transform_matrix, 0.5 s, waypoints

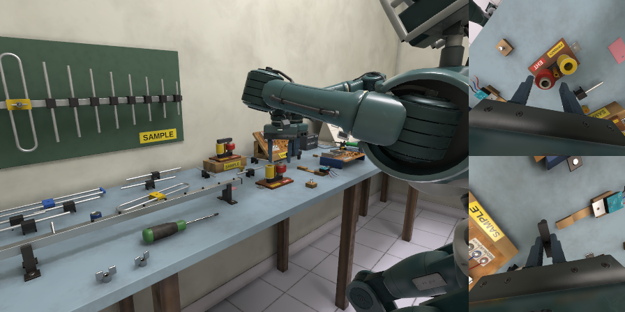R 512 -261 69, 0 0 -100, -91 41 0, 16. L 467 -66 85, 1 0 -100, 89 45 1, 53. Base. Camera 4 739 323, 62 -75 -24, -77 -64 -2
right matrix: -0.406 -0.914 -0.001 0.512 -0.914 0.406 -0.002 -0.261 0.002 0.000 -1.000 0.069; gripper: 0.016
left matrix: -0.450 0.893 0.012 0.467 0.893 0.450 0.003 -0.066 -0.003 0.012 -1.000 0.085; gripper: 0.053
base: 0.000 0.000 0.000

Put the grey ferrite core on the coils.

right matrix: -0.310 -0.951 0.002 0.498 -0.951 0.310 0.000 -0.189 -0.001 -0.002 -1.000 0.150; gripper: 0.000
left matrix: -0.450 0.893 0.010 0.471 0.893 0.450 0.003 0.029 -0.001 0.010 -1.000 0.118; gripper: 0.043
